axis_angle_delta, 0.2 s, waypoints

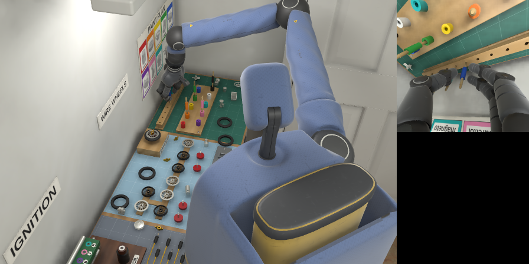R 905 -133 77, 34 -5 -94, -29 95 -15, 22, tips 0 -23 177, 15 22 178, -15 21 178. Base. Camera -551 519 1249, 66 -36 -66, -47 -88 1

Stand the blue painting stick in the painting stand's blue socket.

position: 0.0 -0.1 0.0; gripper: 1.9; thumb: 0.0 0.4 0.0; index: 0.0 0.0 0.0; middle: 0.0 -0.4 0.0
base: 0.0 0.0 0.0
